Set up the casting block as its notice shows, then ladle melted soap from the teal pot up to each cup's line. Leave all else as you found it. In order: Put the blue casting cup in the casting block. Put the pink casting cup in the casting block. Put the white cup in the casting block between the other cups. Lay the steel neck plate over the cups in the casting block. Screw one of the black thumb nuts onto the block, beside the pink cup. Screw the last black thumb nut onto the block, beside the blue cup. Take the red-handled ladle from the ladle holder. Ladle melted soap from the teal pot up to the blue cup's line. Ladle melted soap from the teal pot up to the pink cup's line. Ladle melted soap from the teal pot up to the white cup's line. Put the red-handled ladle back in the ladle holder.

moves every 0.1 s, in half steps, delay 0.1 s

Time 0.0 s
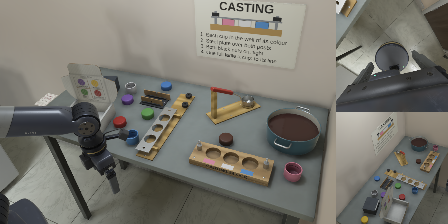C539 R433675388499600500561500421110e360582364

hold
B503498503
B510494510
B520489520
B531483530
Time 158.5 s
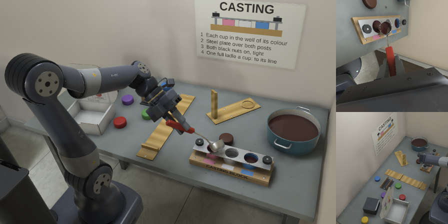C539 R494663422562564454570429495019e416582389

R493504523459476490500
R492506521461478492500
R490506519463478493500
R491508517463478491500
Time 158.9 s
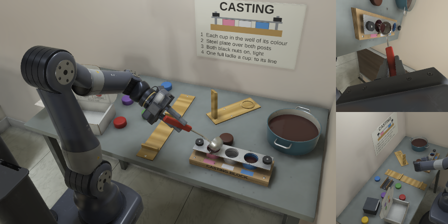C539 R493663426573547450564427524019e420582396

R491508517463480491500
R491508515465480493500
R491506513467480494500
R492504511469482492500
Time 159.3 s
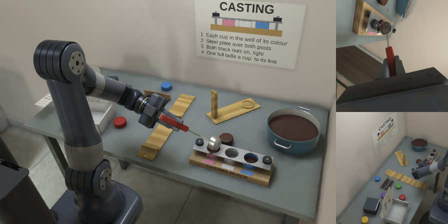C539 R491665430583529452554434553019e424583406

R490506508469482492500
R491506506469482492500
R493504507473484493500
R495502503484490497500
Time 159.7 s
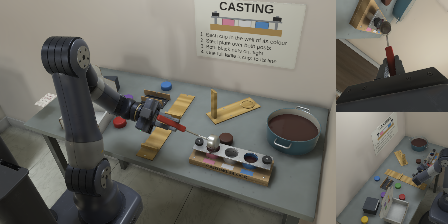C539 R489666432590513459541446574019e425584414

hold
R500500498
hold
hold
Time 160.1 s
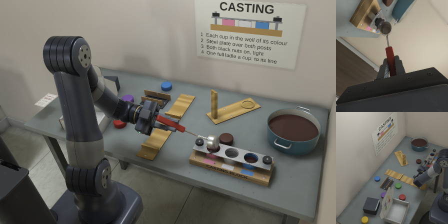C539 R488667432592511462539450577019e425585416

hold
hold
R500498498502502500500
R503492494514510501500
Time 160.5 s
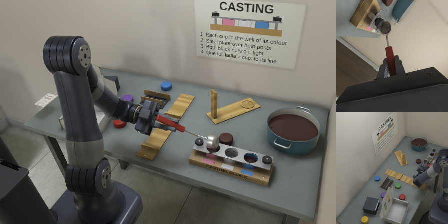C539 R488667432592511461539449577019e425585416

R504486489528520503500
R505480483542528506500
R506478481548530507500
R505478485540526506500
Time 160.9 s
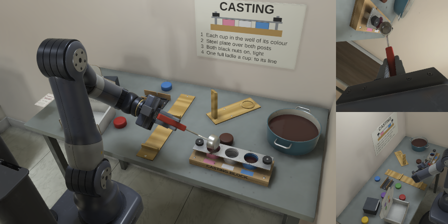C539 R489663430584525451552435556019e424583409

R510480492528518503500
R535478501520514502500
R564476508520512502500
R587482513526518503500
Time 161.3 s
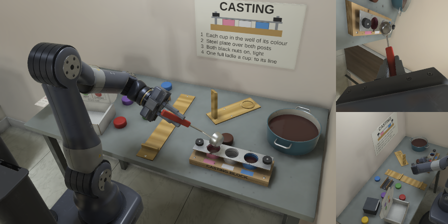C539 R497658429574540446561427530019e423582401

R597488513536524503500
R602492511546528505500
R602492510552532506500
R600494509554534506500
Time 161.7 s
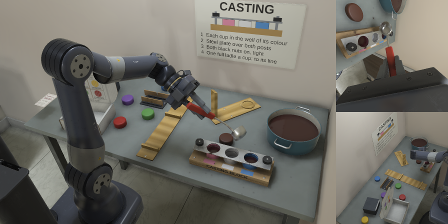C539 R515657431563557447566425498019e428583405

R594498510554534506500
R594500510556536507500
R595502512556536507500
R595502516554534506500
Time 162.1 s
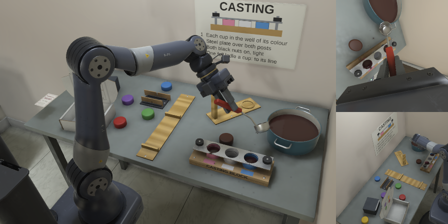C539 R536657434546580460563440451019e441586409

R598502519552532506500
R596504521542526504500
R590508521532520502500
R566520517520512502500
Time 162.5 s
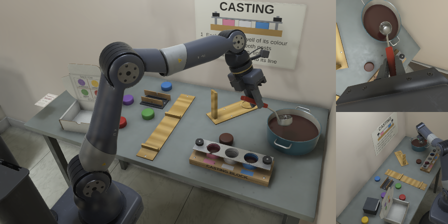C539 R557658438535592481550465421019e458593412

R539534510512506500500
R515552505
R502566500
R498558500
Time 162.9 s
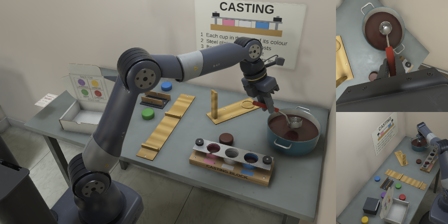C539 R565667440534593487547472416019e468599414

R498540500
R498526500
R498522500500502500500
R498520500502502500500
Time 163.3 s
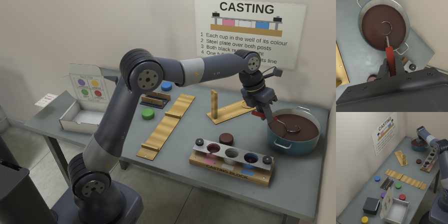C539 R565676440534593487547471416019e469600415

R498518500506504501500
R496516497516508501500
R495512495522512502500
R497506495518510501500
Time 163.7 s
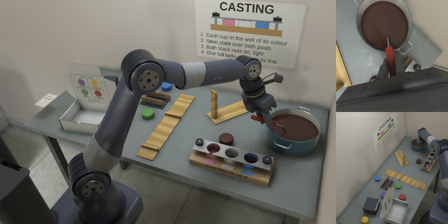C539 R565680439532594495542481411019e470600413

R498504498510506500500
hold
R498498500
R498494500500500502500
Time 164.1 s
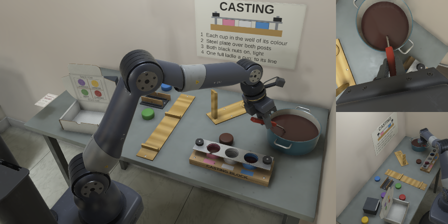C539 R565681439533595498539485409019e470599412

R498490500
R498486500
R498484500
R498484500
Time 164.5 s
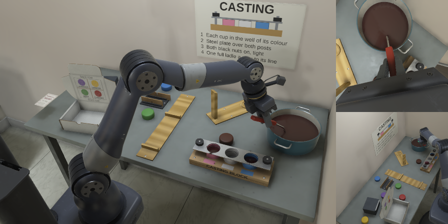C539 R565679439532595498539485409019e469599412

R498486498
R498486498
R500484500
R500484500500500498500
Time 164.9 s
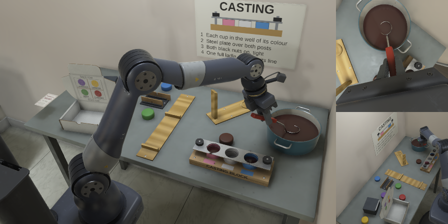C539 R564676439532595498539485409019e469599412

R498484500
R498484498502502498500
R498484498504502499500
R498484498508504500500
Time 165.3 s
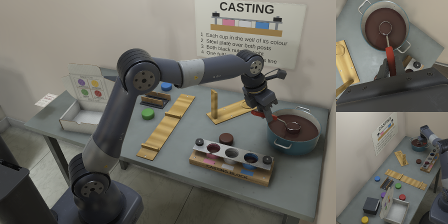C539 R565673439532595499539486409019e468598411

R496482499512506500500
R496480497512508500500
R496478497512508500500
R496478499512506500500
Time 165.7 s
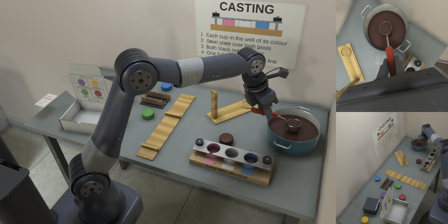C539 R564670439532595505534493406019e467597410

R498480500512506500500
R498484498508504500500
R498486498504502499500
R498488500
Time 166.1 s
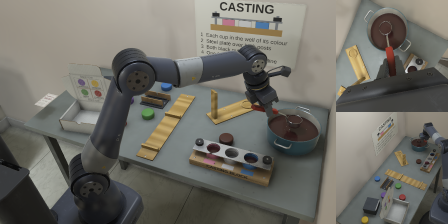C539 R564666439532594511531500405019e465595407

R498492500
hold
hold
hold
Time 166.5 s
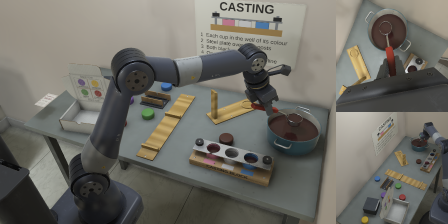C539 R564665439532594511531501405019e465595407

hold
hold
R498496500
hold
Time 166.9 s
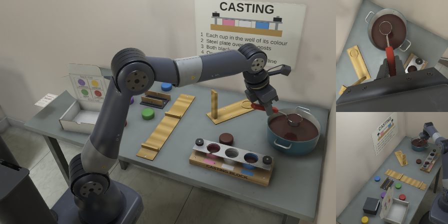C539 R564665439532594511531501405019e465595407

hold
hold
R494496497502500498500
R491492494503500494500
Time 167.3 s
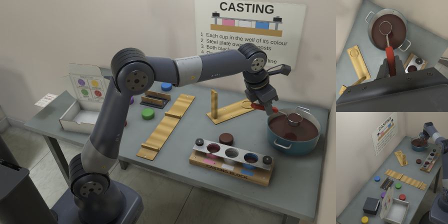C539 R564665439532594511531501405019e465595407

R483488491
R476486487
R469490482
R459492478500500502500
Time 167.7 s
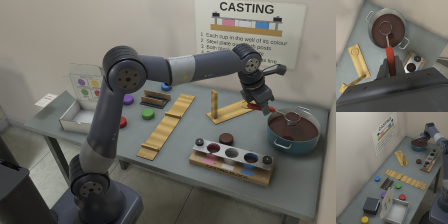C539 R559663436534593512531501405019e459592405

R452494472
R447498469
R439500466498500502500
R435498465
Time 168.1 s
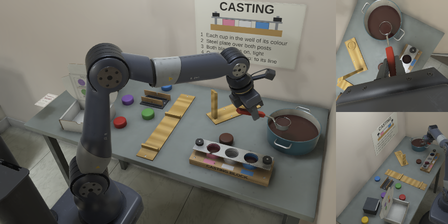C539 R547662430533594511531501405019e448587401

R434500463500500502500
R434500463
R434502463
R432502462
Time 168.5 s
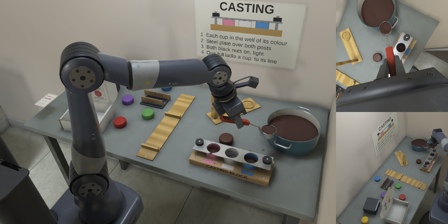C539 R535662423532594511531501405019e438584398

R434502463
R435500465498500502500
R437500466
R441500466497502504500
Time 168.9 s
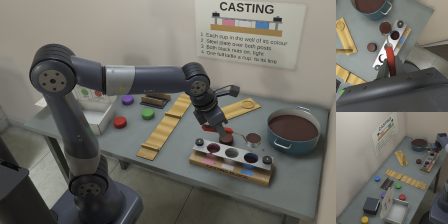C539 R519663414531594510531500405019e421582393

R447504469
R452508474500500502500
R461512478
R469516482
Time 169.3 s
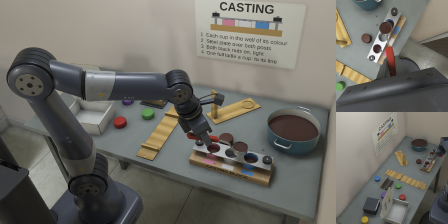C539 R509664409530595510530500405019e412582392

R480518488
R487518493500500498500
R493514497501500496500
R496510497
